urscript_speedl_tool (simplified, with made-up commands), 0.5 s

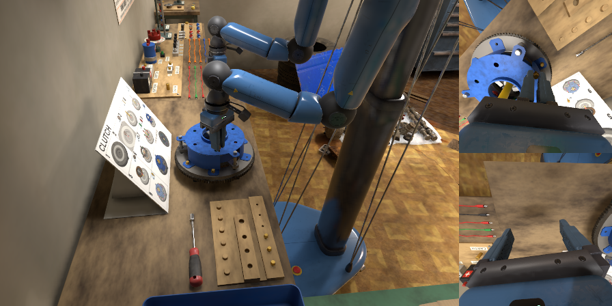R -39 576 1200, 0 100 0, 30 0 -96, 94. L -28 564 746, 0 100 0, -66 0 -76, 12. Base. Camera 742, 1 63 78, 100 -1 0

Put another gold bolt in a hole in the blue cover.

right: speedl(in_tool([0.000, 0.000, 0.000, 0.00, 0.00, 0.00]), a=5)
right: rq_move(0)
left: speedl(in_tool([-0.256, -0.059, -0.025, -0.01, 0.00, -0.25]), a=5)
left: rq_move(255)
set_base([0.000, 0.000, 0.000])
